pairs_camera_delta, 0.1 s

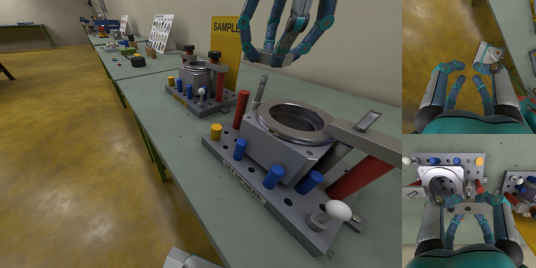R 103 -115 193, 0 75 66, 17 -65 74, 34, tips 0 -24 122, 24 0 122, 0 23 122, -23 0 122. L -349 -240 159, 0 75 66, 72 -46 52, 24, tips 0 19 123, 19 0 123, 0 -19 123, -19 0 124. Base. Camera 1034, 0 -75 -66

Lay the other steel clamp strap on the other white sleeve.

R: position x=-5 y=+9 z=+3 rotation rx=+0.0 ry=+0.0 rz=-0.1 grip=-15 thumb thumb_x=+0 thumb_y=+14 thumb_z=-6 index index_x=-23 index_y=-1 index_z=-11 middle middle_x=+2 middle_y=-22 middle_z=-11 ring ring_x=+21 ring_y=-1 ring_z=-10 | L: position x=+0 y=+0 z=+0 grip=+1 thumb thumb_x=+0 thumb_y=+0 thumb_z=+0 index index_x=+0 index_y=+0 index_z=+0 middle middle_x=+0 middle_y=+0 middle_z=+0 ring ring_x=+0 ring_y=+0 ring_z=+0 | base forward=+0 left=+0 turn_left=+0.0
